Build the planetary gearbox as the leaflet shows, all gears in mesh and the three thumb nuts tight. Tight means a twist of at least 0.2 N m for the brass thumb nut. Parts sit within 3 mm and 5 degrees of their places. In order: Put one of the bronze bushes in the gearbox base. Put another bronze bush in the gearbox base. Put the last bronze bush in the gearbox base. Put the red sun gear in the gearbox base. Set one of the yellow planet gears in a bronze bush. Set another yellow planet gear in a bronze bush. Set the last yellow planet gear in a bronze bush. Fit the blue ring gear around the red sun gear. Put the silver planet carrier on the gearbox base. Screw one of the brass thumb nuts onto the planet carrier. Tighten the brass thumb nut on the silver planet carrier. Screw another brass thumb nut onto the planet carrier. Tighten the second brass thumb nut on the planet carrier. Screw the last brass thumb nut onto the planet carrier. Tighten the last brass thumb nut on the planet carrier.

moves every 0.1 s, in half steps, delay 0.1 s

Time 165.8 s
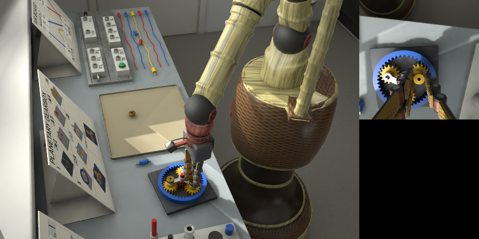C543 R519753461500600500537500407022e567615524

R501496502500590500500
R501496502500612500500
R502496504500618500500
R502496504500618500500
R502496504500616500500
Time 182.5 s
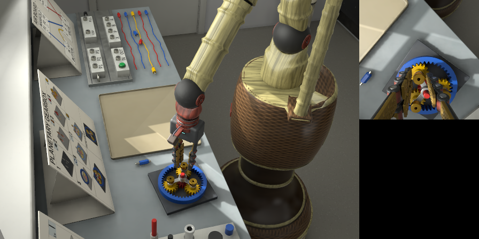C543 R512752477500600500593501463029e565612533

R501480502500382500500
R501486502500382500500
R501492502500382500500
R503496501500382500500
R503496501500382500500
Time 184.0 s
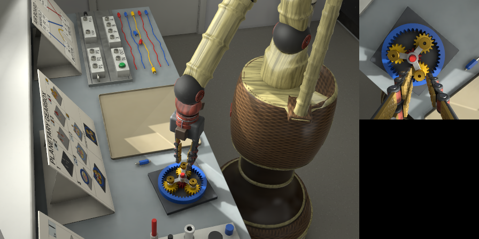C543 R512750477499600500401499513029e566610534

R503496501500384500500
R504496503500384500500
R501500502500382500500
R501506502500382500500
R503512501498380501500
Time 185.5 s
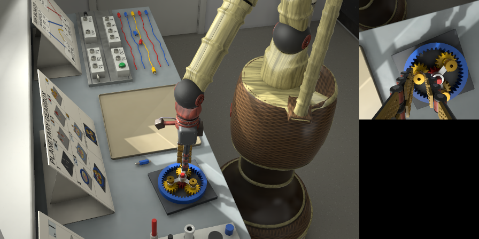C543 R512753477500600500505500400022e565612533

hold
R502496504500508500500
R502496504500548500500
R502496504500594500500
R502496504500616500500
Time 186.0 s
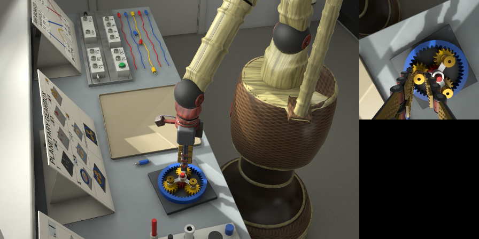C543 R512753477500600500460500408022e565612533

R502496504500620500500
R502496504500620500500
R503496505500620500500
R505496504500618500500
R505496504500618500500
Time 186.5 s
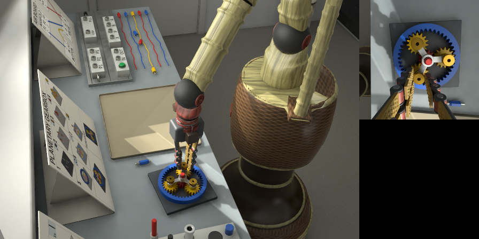C543 R512753477499600500400499493022e565612533

R505496504500620500500
R505496504500620500500
R505496504499620498500
R505496504499620498500
R506496503501620497500
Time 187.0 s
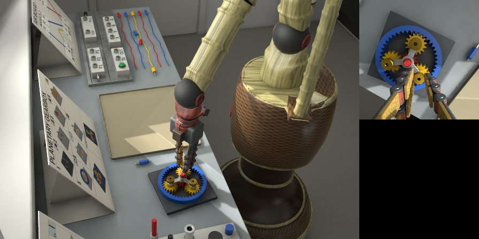C543 R511753477499600499449500586022e565612533

R506496503501620497500
R506496503499620498500
R505496502499620498500
R505496502499620498500
R505496502499620498500
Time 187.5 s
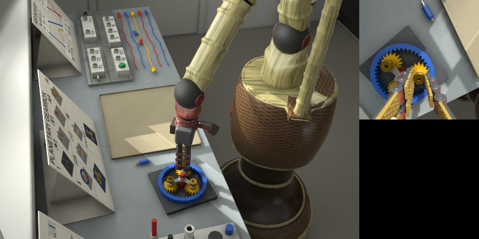C543 R511753477499600500553500585022e565612533

R505496502500620500500
R505496502500620500500
R505496502499620498500
R504496500499620498500
R504496500500620500500
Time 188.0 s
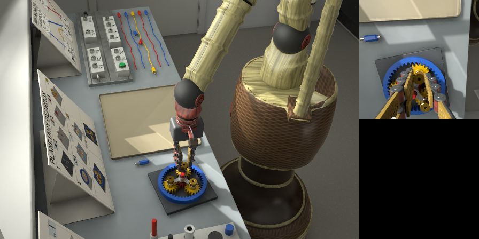C543 R512753477500600500600500502022e565612533

R503496501500612500510
R503496501500570500507
R503496501500526500500
hold
hold
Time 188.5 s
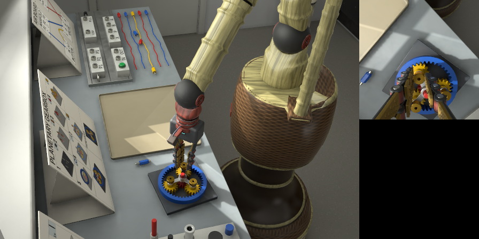C543 R512753477499600500587501451023e565612533

hold
hold
hold
R502488504498452501500
R504480503498402501500
R503480501500382500500
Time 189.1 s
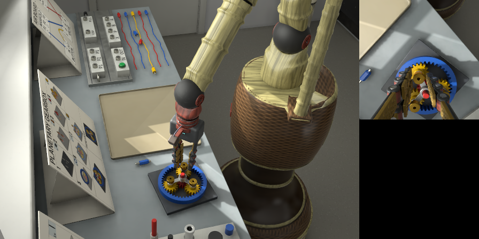C543 R512752477499600499596500473029e566611534

R503486501500380500500
R501492502500380500500
R501494502500382500500
R501496502501382502500
R503496501501382502500
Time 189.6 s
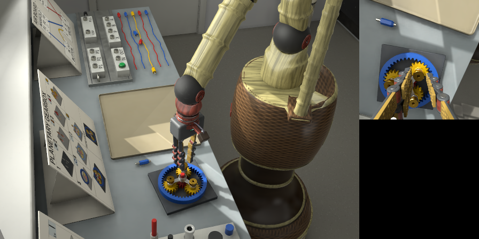C543 R512750477500600500567501574029e566611534

R504496503500384500500
R501496502500384500500
R501498502500382500500
R503496501500382500500
R503496501500384500500
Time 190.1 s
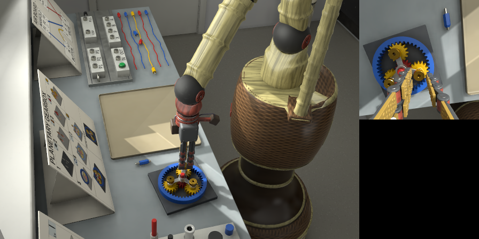C543 R512750477500600500465500594029e566611534

R501496502500384500500
R502498504500382500500
R503496501498382501500
R503496501499384503500
R501496502501384502500
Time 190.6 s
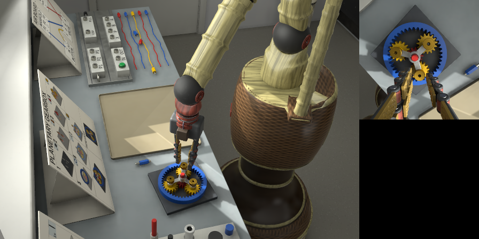C543 R512750477500600499401500513029e566610534

R504498503500382500500
R503500501500382500500
R501506502500382500500
R501512502500380500500
R503512501498380501500
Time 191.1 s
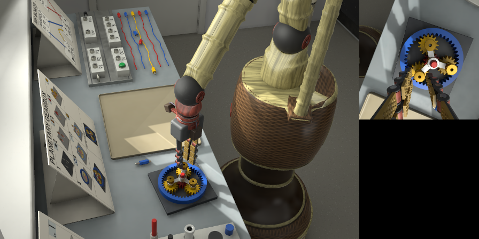C543 R512752477500600500453500412029e565611533

R504506503498388501471
R504500503498430501500
hold
R501496502501496502500
hold
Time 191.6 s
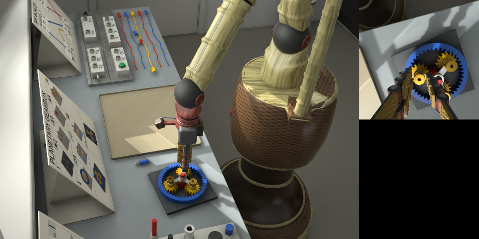C543 R512753477500600500505500400023e565612533

R501496502500500500500
hold
hold
R501496502500508500500
R501496502500550500500
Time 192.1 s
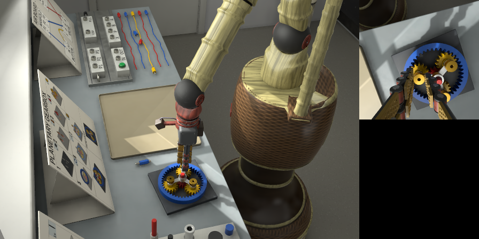C543 R512753477500600500503500400022e565612533

R501496502500594500500
R502496504500614500500
R502496504500618500500
R502496504500620500500
R503496505500620500500
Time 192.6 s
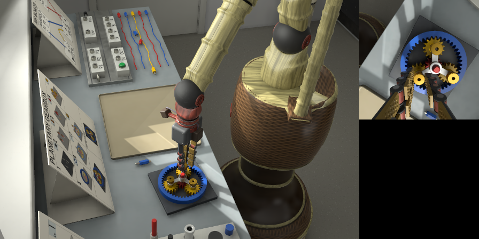C543 R512753477500600499425499434022e565612533

R503496505500620500500
R503496505500620500500
R503496505502620499500
R506496506502620499500
R506496506501620497500
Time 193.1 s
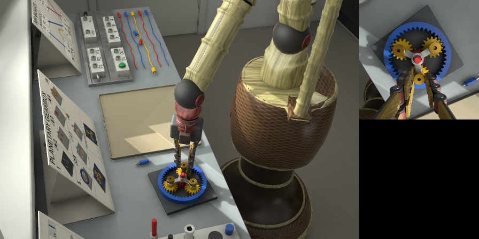C543 R511753477499600500412499547022e565612533

R506496506499620498500
R507496505499620498500
R506496503501618497500
R506496503501618497500
R505496502501620497500
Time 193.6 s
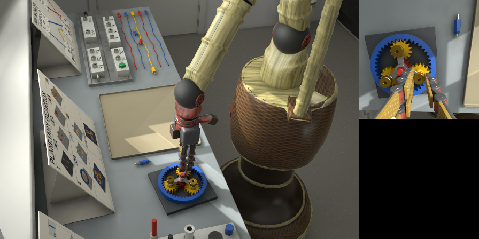C543 R511753477499600500501500600022e565612533

R505496502500620500500
R505496502500620500500
R505496502499620498500
R505496502499620498500
R505496502500620500500
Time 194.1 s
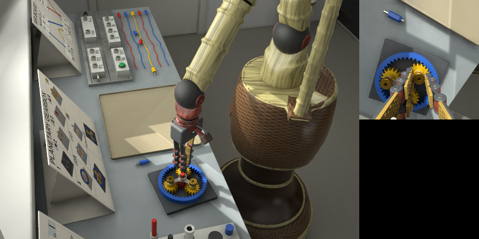C543 R512753477500600499590501544022e565612533

R504496500500620500500
R503496501499620498500
R503496501499612498510
R503496501500570500507
R503496501500526500500
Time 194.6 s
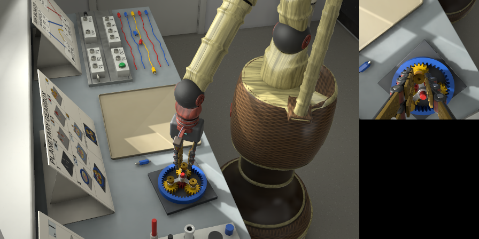C543 R512753477499600500589501455022e565612533

hold
hold
hold
hold
hold
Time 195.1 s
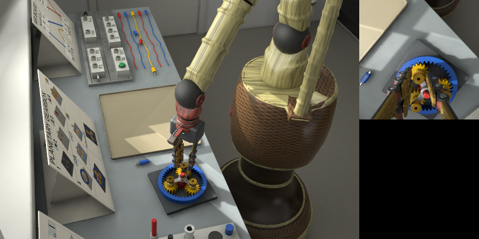C543 R512753477499600500587500450029e565612533

R504486503500450500500
R504478503500400500500
R501478502500380500500
R501486502500380500500
R500492500500382500500
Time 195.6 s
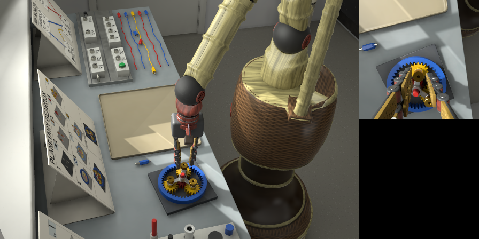C543 R512750477500600500596501528029e566610534

R503496501500382500500
R503496501500382500500
R504496503500384500500
R501496502500384500500
R501498502500382500500
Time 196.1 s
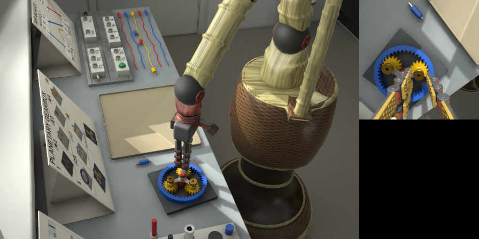C543 R512750477500600500519500598029e566610534

R501496502498382501500
R503496501498384501500
R504496503501384502500
R502498504501382502500
R501496502500382500500
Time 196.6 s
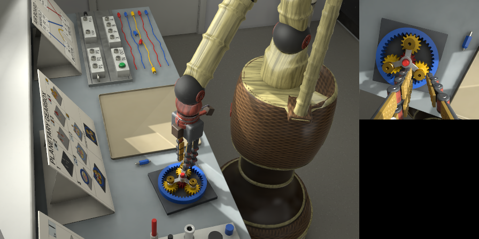C543 R512750477499600500422500562029e566610534

R501496502500384500500
R503496501500384500500
R503498501500382500500
R503498501498382501500
R501500502498382501500
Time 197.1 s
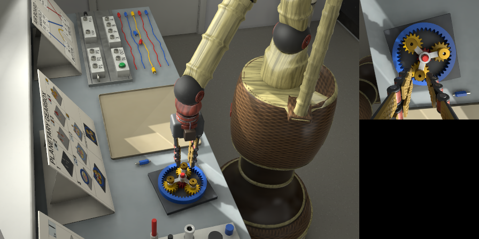C543 R512750477500600500409500459029e566610534

R501506502501382502500
R503512501501382502500
R503512501500380500500
R503504501498388501471
R501498502498430501500
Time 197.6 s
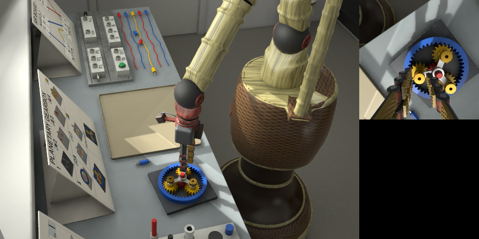C543 R512753477500600500493500400029e565612533

R504496503500474500500
R504496503500496500500
hold
R501496502
hold
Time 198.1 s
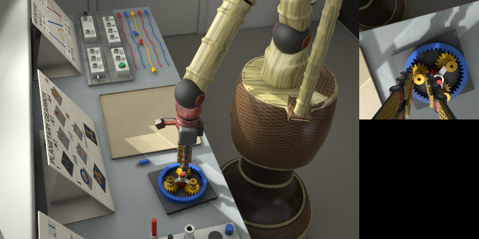C543 R512753477500600500505500400023e565612533

hold
R501496502500508500500
R501496502500548500500
R501496502500592500500
R501496502500614500500
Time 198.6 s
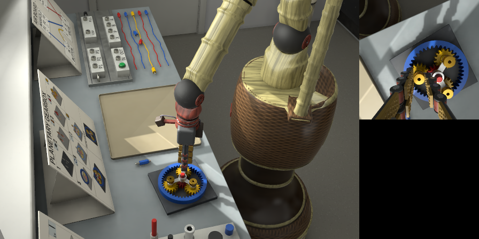C543 R512753477500600500471500404022e565612533

R502496504500620500500
R502496504500620500500
R503496505500620500500
R503496505500618500500
R503496505502618499500
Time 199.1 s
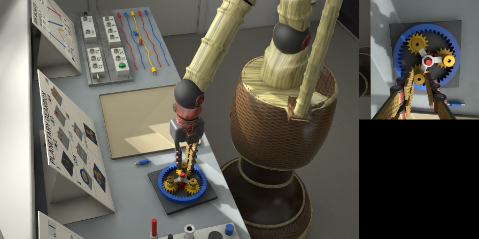C543 R512753477499600499402499483022e565611533

R503496505502620499500
R506496506502620499500
R506496506499620498500
R506496506499620498500
R507496505501620497500
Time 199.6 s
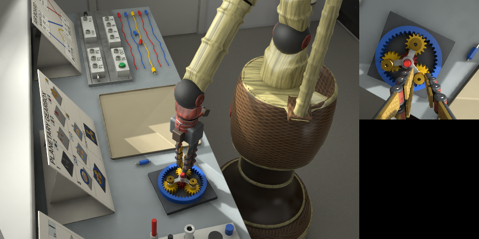C543 R511753477499600499449500586022e565611533

R506496503501618497500
R506496503499618498500
R506496503499620498500
R508496503499620498500
R507496501499620498500
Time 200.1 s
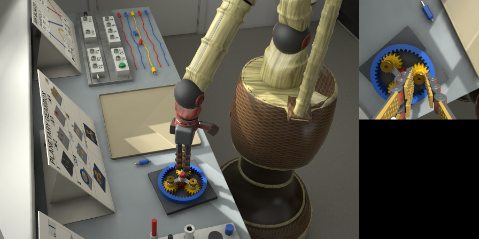C543 R511753477499600500544500590022e565612533

R507496501499618498500
R507496501499618498500
R504496500499620498500
R504496500500620500500
R504496500500620500500
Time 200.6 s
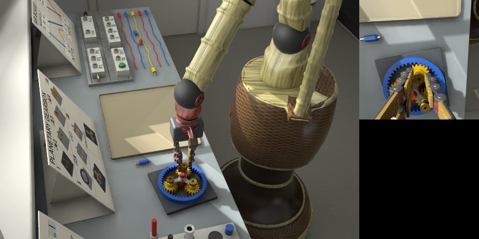C543 R512753477499600500600501502022e565612532

R504496500500612500510
R503496501498570501507
R503496501498526501500
hold
hold
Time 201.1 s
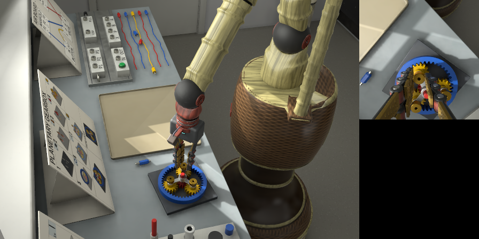C543 R512753477499600500587501450026e565612533

hold
hold
Re502518499
hold
hold
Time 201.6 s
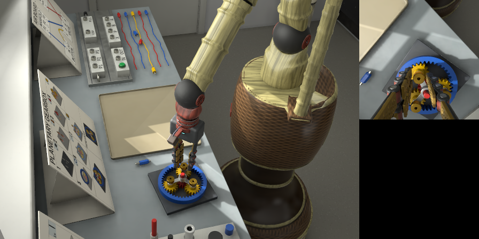C543 R512753477499600500587501451029e565612533

hold
R503488501500450500500
R503480501500400500500
R504478503500382500500
R502484504500382500500
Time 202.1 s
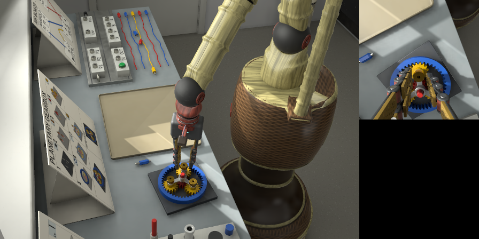C543 R512750477499600500599501517029e566611534

R501492502500382500500
R501496502500382500500
R503498501500382500500
R503496501500382500500
R503496501500382500500
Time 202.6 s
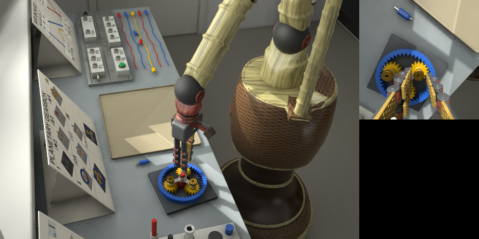C543 R512750477500600500540500592029e566611534

R501496502500382500500
R501496502500384500500
R501496502499384503500
R503496501499382503500
R504496503500382500500
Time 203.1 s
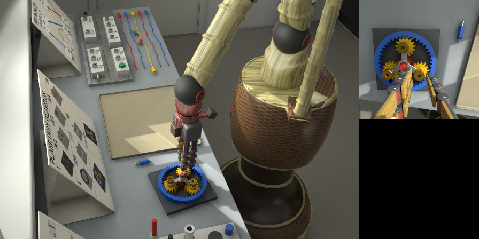C543 R512750477499600499437500578029e566611534

R502496504500384500500
R501498502500384500500
R503498501501382502500
R503496501501382502500
R503496501500384500500
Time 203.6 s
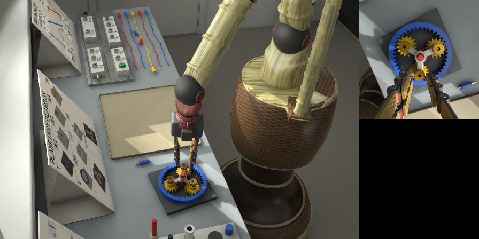C543 R512750477499600500405500470029e566611534

R501500502500384500500
R501508502500382500500
R504512503500380500500
R504510503498380501500
R503506501498388501471
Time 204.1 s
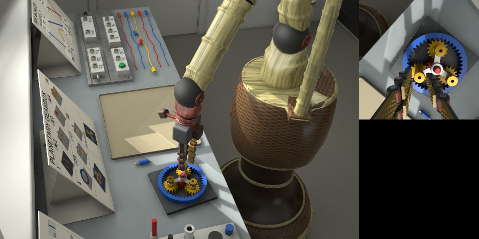C543 R512753477500600500473500404029e565612533

R501500502500430500500
R501498502500474500500
Re503510501
hold
hold
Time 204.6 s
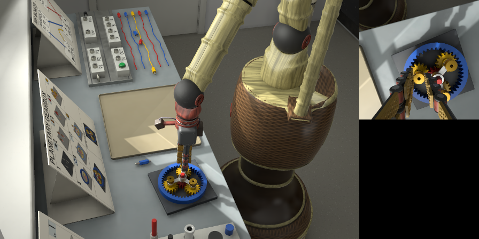C543 R512753477500600500505500400022e565613533

hold
hold
R502496504500508500500
R502496504500548500500
R502496504500590500500
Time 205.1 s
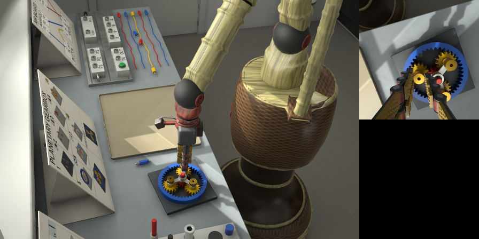C543 R512753477500600500490499400022e565612533

R502496504500612500500
R502496504500616500500
R502496504500616500500
R505496504500618500500
R505496504500618500500
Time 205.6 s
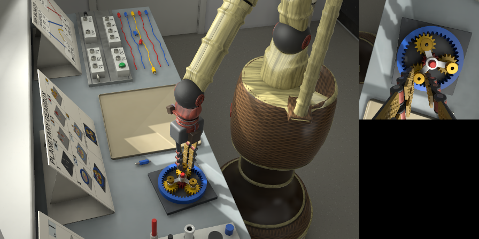C543 R512753477499600499409499459022e565612533

R505496504499618498500
R505496504499616498500
R505496504501616497500
R505496504501618497500
R505496504501618497500
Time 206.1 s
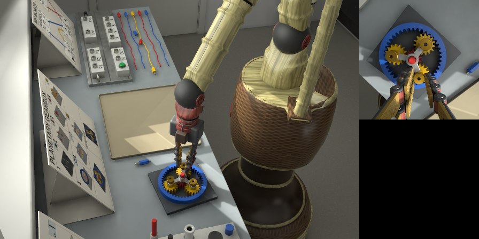C543 R511753477499600499420499560022e565612533

R506496503499616498500
R506496503499616498500
R506496503499618498500
R505496502499618498500
R505496502499616498500
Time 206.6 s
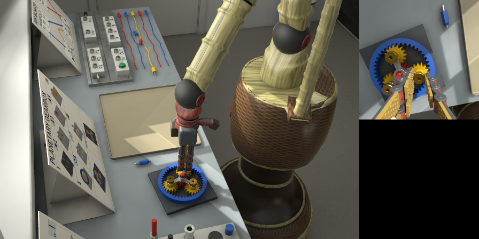C543 R511753477499600500515500599022e565612533

R505496502499616498500
R505496502499618498500
R505496502499618498500
R504496503499618498500
R504496503500620500500
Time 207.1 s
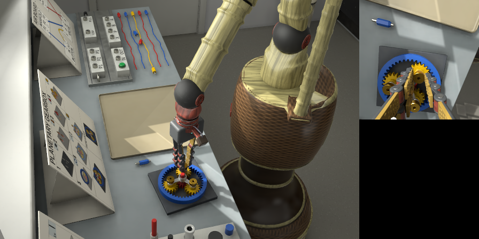C543 R512753477500600500597500526022e565612533

R504496503500620500500
R503496505500612500500
R505496504499572498500
R505496504502530499500
hold
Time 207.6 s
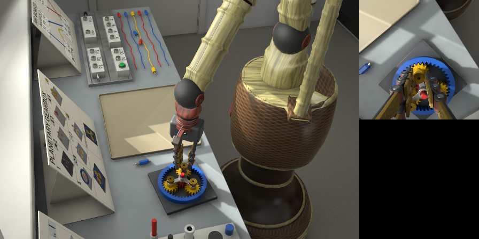C543 R512753477500600500593500463022e565612533

hold
R504496503500516500500
R504496503500528500500
R504496503500522500500
R504496503500510500500
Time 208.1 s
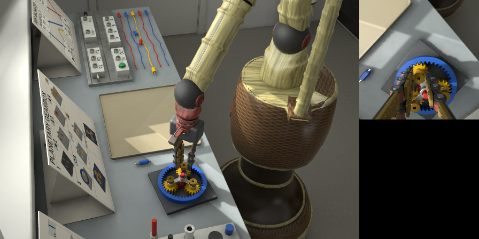C543 R512753477499600500588500452022e565612533

hold
hold
R504496503500502500510
R504496503500500500507
R504496503500500500500
hold
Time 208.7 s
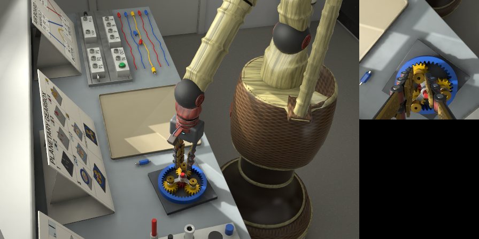C543 R512753477499600500587500451022e565612533

hold
hold
R500488500
R500468500
R503442501497494504540
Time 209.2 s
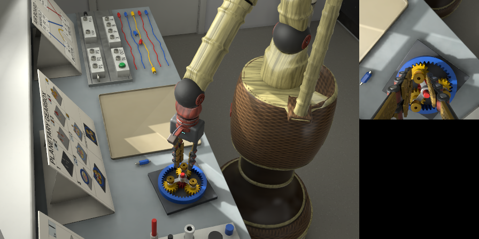C543 R512751477499600500587500451029e566611534

R505420504491486509540
R507406505487474514540
R509402509485462519540
R509410509486456521540
R511420512489454522540
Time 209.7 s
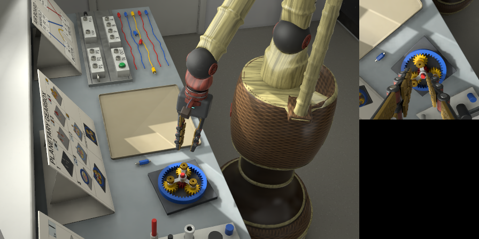C543 R513728479487598487596509475036e581599550

R511436512492460520540
R510454511495470516540
R508472507498482510540
R505486504499492503539
hold
